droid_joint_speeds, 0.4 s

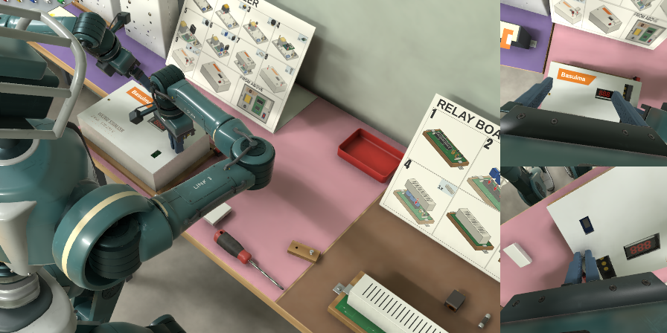R joints 83 9 -90 92 -97 90 -85, 413 39 87, 1 0 -100, 21 98 0, 8. L joints 77 58 -68 126 -112 92 64, 447 219 183, 43 -1 -90, 0 -100 1, 110. Torso joints 320. Base. Camera -229 -790 1214, 48 44 -76, 67 -74 0

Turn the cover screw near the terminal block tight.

[-0.06, -0.01, 0.07, -0.02, -0.05, 0.07, 2.04, 1.00, 0.00, 0.00, 0.00, 0.00, 0.00, 0.00, 0.00, 0.00, 0.000, 0.000, 0.000, 0.000]
